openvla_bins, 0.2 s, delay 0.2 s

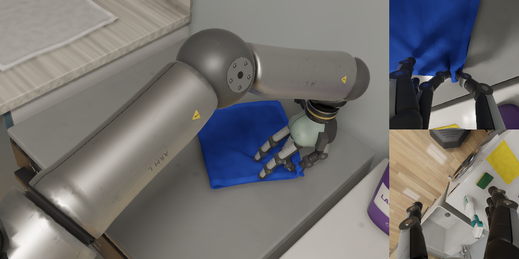R 272 328 360, -5 71 70, 1 -70 71, 126, tips 0 -75 145, 23 74 147, 0 74 147, -23 74 147. L 214 73 1048, -14 71 70, 98 1 19, 2, tips 0 10 145, 23 -80 144, 0 -10 148, -23 -80 145. Camera 1656, 5 -71 -70

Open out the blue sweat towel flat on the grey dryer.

128 128 128 128 128 128 255 128 128 128 128 128 128 128 128 128 128 128 128 126 122 121 128 128 128 0 128 128 128 128 128 128 128 128 128 128 129 128
